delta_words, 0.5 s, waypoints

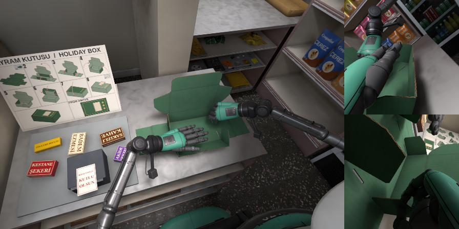R 231 650 471, -20 78 59, -96 -5 -26, 0, tips 17 37 105, 19 50 107, 6 45 63, -10 43 56, -22 42 51. L 89 660 304, 45 87 20, -84 49 -25, 30, tips 55 -104 74, 27 -144 97, 4 -155 100, -18 -145 98, -40 -123 86. Base. Camera 696, 4 81 58, 100 -5 0

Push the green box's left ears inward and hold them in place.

R right 1 down 5 away 1 tipaway 0 open 1t501512494i503487490m500499501r500499500l501500500 L down 15 away 1 tipaway 0 close 1t501500500i500500500m500502502r500501500l499498498 B500500500
